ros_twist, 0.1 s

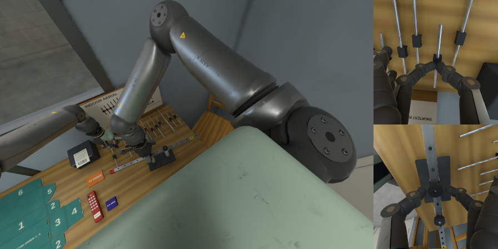R 406 -13 132, 4 -1 -100, 97 -23 4, 31, tips 0 -25 145, 23 98 134, 0 24 147, -23 102 129. L 612 127 63, -1 -6 -100, -1 100 -6, 0, tips 0 9 144, 23 -78 145, 0 -7 147, -23 -78 145. Base. Camera 113 -41 761, 43 -32 -84, -59 -81 0

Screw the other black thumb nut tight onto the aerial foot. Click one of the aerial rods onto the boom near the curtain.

right_twist: {linear: {x: 0.000, y: 0.000, z: 0.000}, angular: {x: 0.00, y: 0.00, z: 0.00}}
right_gripper: {position: 0.030}
right_thumb: {thumb_x: 0.000, thumb_y: 0.016, thumb_z: 0.001}
right_index: {index_x: 0.000, index_y: 0.000, index_z: 0.000}
right_middle: {middle_x: 0.000, middle_y: -0.013, middle_z: 0.001}
right_ring: {ring_x: 0.000, ring_y: 0.000, ring_z: 0.000}
left_twist: {linear: {x: 0.000, y: 0.000, z: 0.000}, angular: {x: 0.00, y: 0.00, z: 0.00}}
left_gripper: {position: 0.000}
left_thumb: {thumb_x: 0.000, thumb_y: 0.000, thumb_z: 0.000}
left_index: {index_x: 0.000, index_y: 0.000, index_z: 0.000}
left_middle: {middle_x: 0.000, middle_y: 0.000, middle_z: 0.000}
left_ring: {ring_x: 0.000, ring_y: 0.000, ring_z: 0.000}
cmd_vel: {linear: {x: 0.000, y: 0.000}, angular: {z: 0.00}}
